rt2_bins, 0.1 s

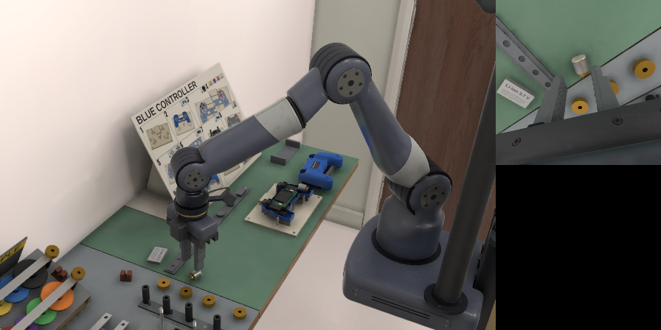R 440 356 51, 0 -1 -100, -94 34 0, 32. Base. Camera -60 1180 858, 36 -78 -51, -90 -44 4

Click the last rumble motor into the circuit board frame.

0 127 128 125 128 128 130 182 128 128 128
